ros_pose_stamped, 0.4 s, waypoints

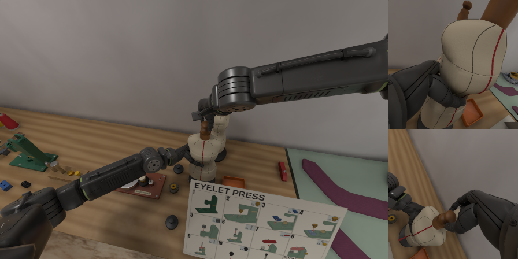R 484 -1 368, 2 -1 -100, 91 41 2, 15, tips 9 19 105, 17 55 106, 5 38 59, -9 35 52, -18 34 46. L 482 0 184, -15 -87 -47, -99 17 0, 58, tips 13 -7 105, 18 -81 107, 3 -74 106, -11 -76 103, -23 -76 91. Base. Camera 134 7 709, 69 5 -73, 8 -100 0
right_pose: {position: {x: 0.4840, y: -0.0013, z: 0.3677}, orientation: {x: 0.544, y: 0.839, z: 0.003, w: 0.011}}
right_gripper: {position: 0.0147}
right_thumb: {thumb_x: 0.0089, thumb_y: 0.0190, thumb_z: 0.1045}
right_index: {index_x: 0.0170, index_y: 0.0551, index_z: 0.1062}
right_middle: {middle_x: 0.0053, middle_y: 0.0376, middle_z: 0.0586}
right_ring: {ring_x: -0.0086, ring_y: 0.0351, ring_z: 0.0518}
right_little: {little_x: -0.0184, little_y: 0.0341, little_z: 0.0465}
left_pose: {position: {x: 0.4817, y: -0.0001, z: 0.1841}, orientation: {x: 0.553, y: -0.654, z: 0.334, w: 0.394}}
left_gripper: {position: 0.0580}
left_thumb: {thumb_x: 0.0125, thumb_y: -0.0068, thumb_z: 0.1047}
left_index: {index_x: 0.0177, index_y: -0.0811, index_z: 0.1067}
left_middle: {middle_x: 0.0031, middle_y: -0.0736, middle_z: 0.1059}
left_ring: {ring_x: -0.0112, ring_y: -0.0758, ring_z: 0.1027}
left_little: {little_x: -0.0231, little_y: -0.0762, little_z: 0.0909}
base: {forward: 0.0000, left: 0.0000, turn_left: 0.000}

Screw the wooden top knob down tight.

right_pose: {position: {x: 0.4833, y: -0.0004, z: 0.3677}, orientation: {x: 0.543, y: 0.840, z: 0.001, w: 0.007}}
right_gripper: {position: 0.0197}
right_thumb: {thumb_x: 0.0146, thumb_y: 0.0151, thumb_z: 0.1041}
right_index: {index_x: 0.0120, index_y: 0.0595, index_z: 0.1054}
right_middle: {middle_x: 0.0053, middle_y: 0.0375, middle_z: 0.0579}
right_ring: {ring_x: -0.0087, ring_y: 0.0351, ring_z: 0.0515}
right_little: {little_x: -0.0176, little_y: 0.0340, little_z: 0.0459}
left_pose: {position: {x: 0.4832, y: -0.0002, z: 0.1839}, orientation: {x: 0.557, y: -0.650, z: 0.335, w: 0.393}}
left_gripper: {position: 0.0427}
left_thumb: {thumb_x: 0.0135, thumb_y: -0.0343, thumb_z: 0.0996}
left_index: {index_x: 0.0189, index_y: -0.0772, index_z: 0.1079}
left_middle: {middle_x: 0.0028, middle_y: -0.0636, middle_z: 0.1049}
left_ring: {ring_x: -0.0113, ring_y: -0.0717, ring_z: 0.1028}
left_little: {little_x: -0.0231, little_y: -0.0763, little_z: 0.0909}
base: {forward: -0.0003, left: -0.0004, turn_left: 0.000}
